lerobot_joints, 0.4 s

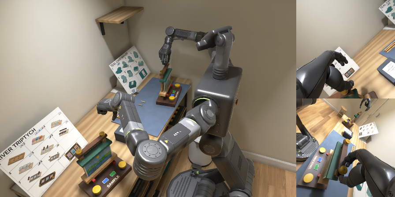R joints 109 66 -108 64 134 -91 -87, 448 -447 1118, 0 0 -100, 8 100 0, 34, tips 15 22 125, 24 71 126, 6 71 126, -10 40 66, -21 39 60. L joints 133 76 -121 125 70 -53 46, 457 284 1176, 26 -5 -96, -94 20 -26, 55, tips 15 -12 124, 24 -82 125, 7 -82 125, -10 -40 66, -22 -39 60. Torso joints 372. Base. Camera -129 891 1860, 40 -70 -59, -89 -45 -7
{"right_j1.pos": 109.3, "right_j2.pos": 66.2, "right_j3.pos": -108.2, "right_j4.pos": 64.3, "right_j5.pos": 134.0, "right_j6.pos": -91.2, "right_j7.pos": -87.0, "right_grip.pos": 35, "right_thumb_x.pos": 15.0, "right_thumb_y.pos": 22.3, "right_thumb_z.pos": 124.8, "right_index_x.pos": 23.9, "right_index_y.pos": 71.2, "right_index_z.pos": 125.5, "right_middle_x.pos": 6.4, "right_middle_y.pos": 70.9, "right_middle_z.pos": 125.7, "right_ring_x.pos": -9.6, "right_ring_y.pos": 40.2, "right_ring_z.pos": 66.4, "right_little_x.pos": -21.0, "right_little_y.pos": 39.5, "right_little_z.pos": 59.7, "left_j1.pos": 133.0, "left_j2.pos": 75.7, "left_j3.pos": -120.6, "left_j4.pos": 124.5, "left_j5.pos": 69.7, "left_j6.pos": -52.5, "left_j7.pos": 45.8, "left_grip.pos": 57, "left_thumb_x.pos": 15.0, "left_thumb_y.pos": -12.0, "left_thumb_z.pos": 124.2, "left_index_x.pos": 23.5, "left_index_y.pos": -81.7, "left_index_z.pos": 125.2, "left_middle_x.pos": 6.8, "left_middle_y.pos": -82.1, "left_middle_z.pos": 124.8, "left_ring_x.pos": -10.1, "left_ring_y.pos": -40.0, "left_ring_z.pos": 66.1, "left_little_x.pos": -21.7, "left_little_y.pos": -38.9, "left_little_z.pos": 59.6, "t1.pos": 372.4, "forward.pos": 0.0, "left.pos": 0.0, "turn_left.pos": 0.0}

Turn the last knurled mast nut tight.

{"right_j1.pos": 109.8, "right_j2.pos": 67.8, "right_j3.pos": -108.1, "right_j4.pos": 66.3, "right_j5.pos": 133.4, "right_j6.pos": -89.6, "right_j7.pos": -84.3, "right_grip.pos": 8, "right_thumb_x.pos": 15.1, "right_thumb_y.pos": 30.9, "right_thumb_z.pos": 124.8, "right_index_x.pos": 23.9, "right_index_y.pos": 63.2, "right_index_z.pos": 125.5, "right_middle_x.pos": 6.4, "right_middle_y.pos": 62.1, "right_middle_z.pos": 125.8, "right_ring_x.pos": -9.6, "right_ring_y.pos": 40.4, "right_ring_z.pos": 65.9, "right_little_x.pos": -21.3, "right_little_y.pos": 39.6, "right_little_z.pos": 59.3, "left_j1.pos": 133.0, "left_j2.pos": 75.7, "left_j3.pos": -120.6, "left_j4.pos": 124.5, "left_j5.pos": 69.7, "left_j6.pos": -52.5, "left_j7.pos": 45.8, "left_grip.pos": 58, "left_thumb_x.pos": 14.8, "left_thumb_y.pos": -12.2, "left_thumb_z.pos": 124.3, "left_index_x.pos": 23.5, "left_index_y.pos": -81.9, "left_index_z.pos": 125.2, "left_middle_x.pos": 6.7, "left_middle_y.pos": -82.8, "left_middle_z.pos": 124.8, "left_ring_x.pos": -10.1, "left_ring_y.pos": -40.1, "left_ring_z.pos": 66.1, "left_little_x.pos": -21.4, "left_little_y.pos": -38.9, "left_little_z.pos": 59.7, "t1.pos": 372.4, "forward.pos": 0.0, "left.pos": 0.0, "turn_left.pos": 0.0}
